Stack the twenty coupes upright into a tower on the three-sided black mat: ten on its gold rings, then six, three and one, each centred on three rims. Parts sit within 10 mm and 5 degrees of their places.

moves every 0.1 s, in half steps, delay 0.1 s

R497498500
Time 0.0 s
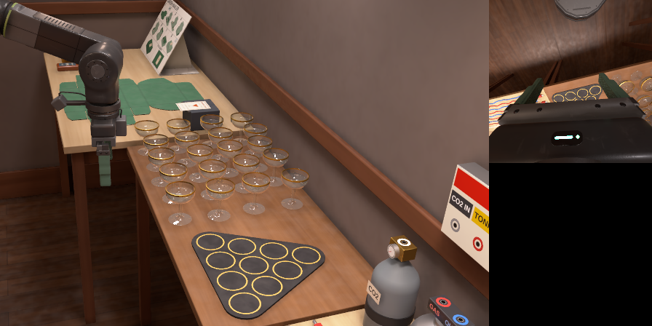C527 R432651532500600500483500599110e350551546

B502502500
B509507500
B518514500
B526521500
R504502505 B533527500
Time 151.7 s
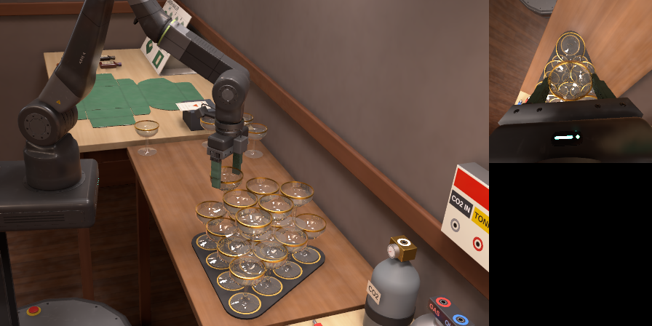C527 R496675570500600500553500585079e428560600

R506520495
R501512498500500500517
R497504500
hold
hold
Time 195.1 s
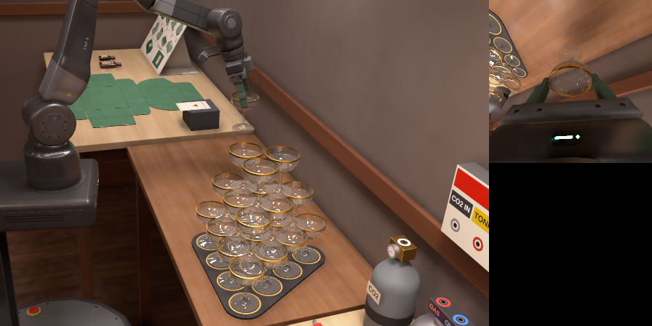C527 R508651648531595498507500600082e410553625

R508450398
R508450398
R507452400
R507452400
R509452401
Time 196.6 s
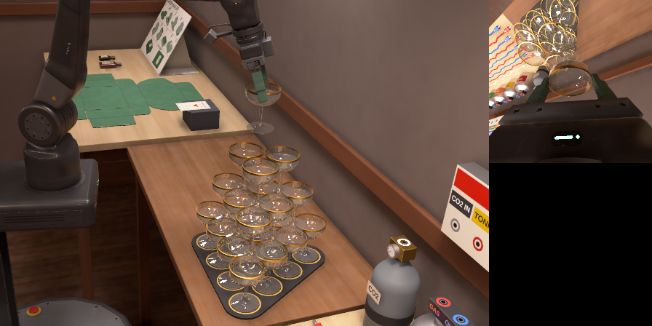C527 R516616566531595498507500600082e413553601

R505522435
R502530462
R500530486
hold
R496502502
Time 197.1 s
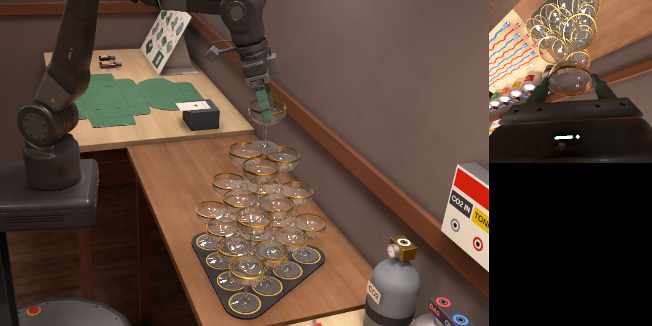C527 R518622554531595498507500600082e417555597

R496498502
hold
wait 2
R497498505
R495498507
hold
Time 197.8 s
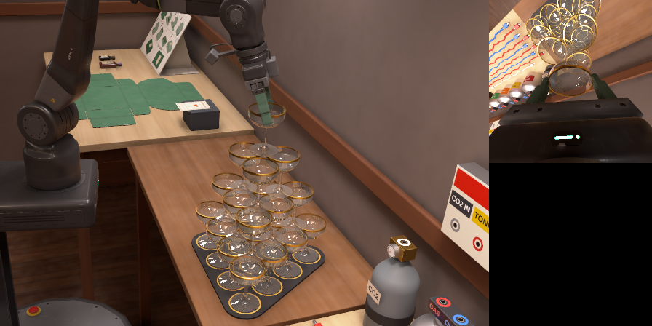C527 R518623554531595498507500600082e417555597

hold
hold
R498508503
R498518503
R498520503
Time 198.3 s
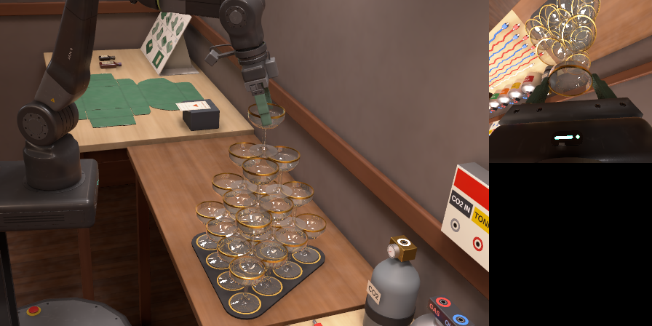C527 R517625554531595498507500600082e417555597

R499512502500500500515
hold
R497500500
hold
hold
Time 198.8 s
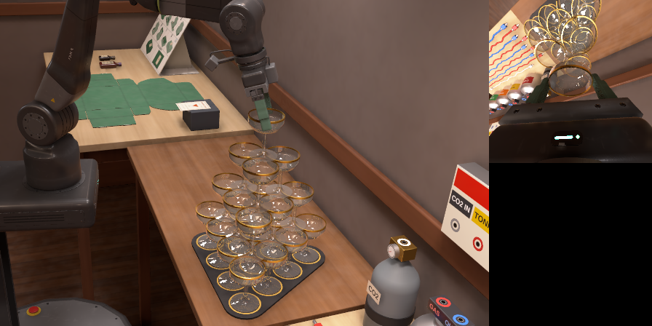C527 R517627554531595498507500600097e418555597

hold
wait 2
R496480502
R493460503
R479442509
R458436517
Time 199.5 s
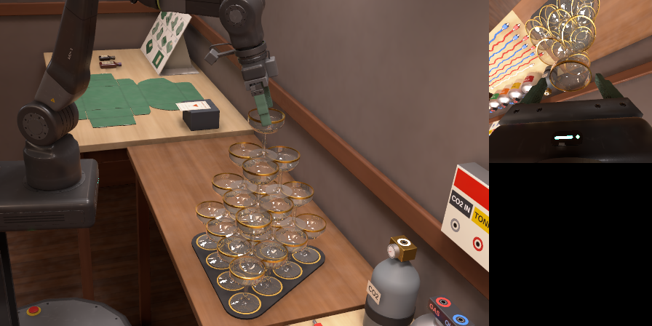C527 R515618555531595498507500600097e415554598

R429444528
R406458536500500500514
R394472543
R394484543
R403498539
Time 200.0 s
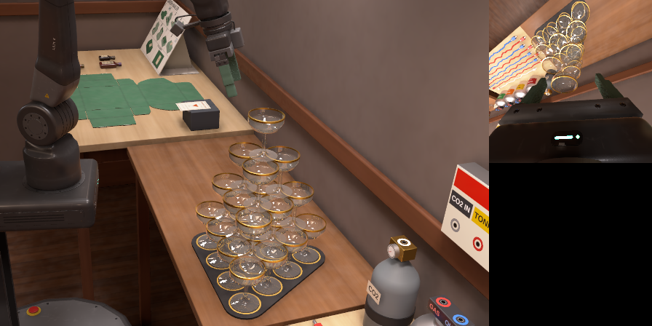C527 R493610564531595498507500600110e391547605

R418510533
R446520521
R472524512
R491516506
hold
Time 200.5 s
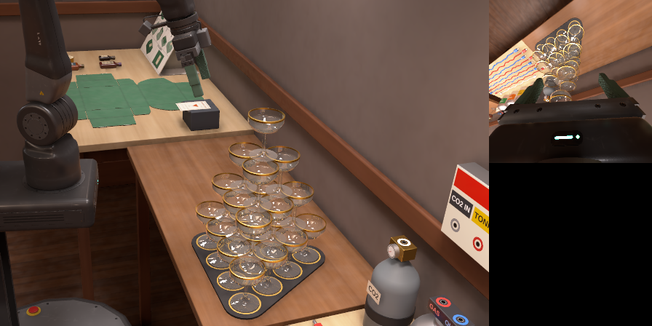C527 R480614569531595498507500600110e378547609

R500500500
hold
hold
hold
hold
R500500500
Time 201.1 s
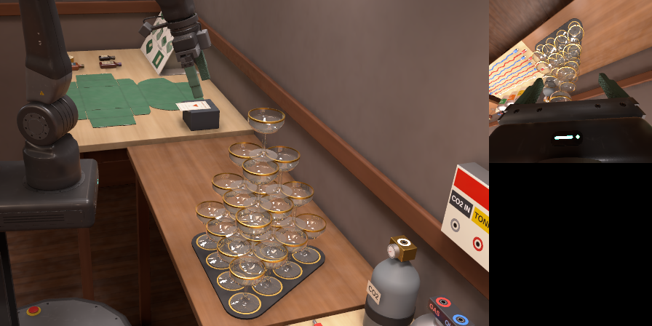C527 R480614569531595498507500600110e378547609

hold
hold
hold
hold
hold
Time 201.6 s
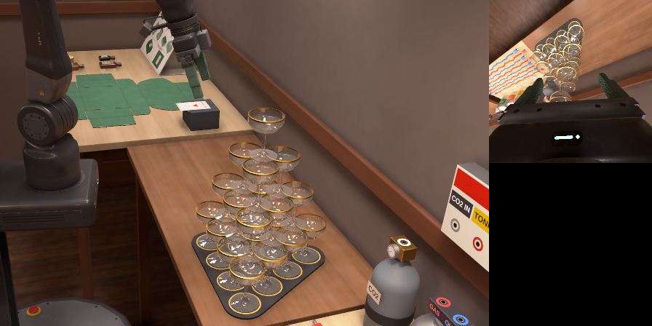C527 R480614569531595498507500600110e379547609

done
